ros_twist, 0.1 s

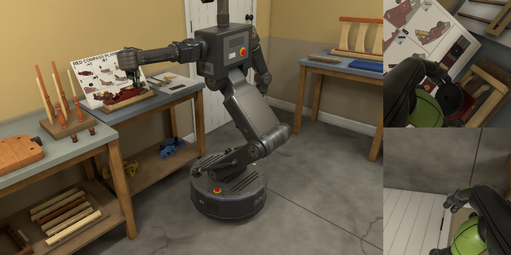R 181 -361 435, 81 -59 4, 15 13 -98, 70, tips 15 5 124, 24 89 125, 6 90 126, -10 40 66, -22 39 60. L 445 311 864, -2 1 -100, -94 34 2, 61, tips 16 -9 124, 23 -85 125, 6 -85 125, -10 -41 66, -22 -39 59. Base. Camera -1033 1173 1443, 67 -57 -48, -68 -73 -7

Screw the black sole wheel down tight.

right_twist: {linear: {x: 0.000, y: 0.000, z: 0.000}, angular: {x: 0.00, y: 0.00, z: 0.00}}
right_gripper: {position: 0.070}
right_thumb: {thumb_x: 0.000, thumb_y: 0.000, thumb_z: 0.000}
right_index: {index_x: 0.000, index_y: 0.000, index_z: 0.000}
right_middle: {middle_x: 0.000, middle_y: 0.000, middle_z: 0.000}
right_ring: {ring_x: 0.000, ring_y: 0.000, ring_z: 0.000}
right_little: {little_x: 0.000, little_y: 0.000, little_z: 0.000}
left_twist: {linear: {x: 0.004, y: -0.004, z: 0.002}, angular: {x: 0.03, y: -0.05, z: 1.55}}
left_gripper: {position: 0.061}
left_thumb: {thumb_x: 0.000, thumb_y: 0.000, thumb_z: 0.000}
left_index: {index_x: 0.000, index_y: 0.000, index_z: 0.000}
left_middle: {middle_x: 0.000, middle_y: 0.000, middle_z: 0.000}
left_ring: {ring_x: 0.000, ring_y: 0.000, ring_z: 0.000}
left_little: {little_x: 0.000, little_y: 0.000, little_z: 0.000}
cmd_vel: {linear: {x: 0.000, y: 0.000}, angular: {z: 0.00}}
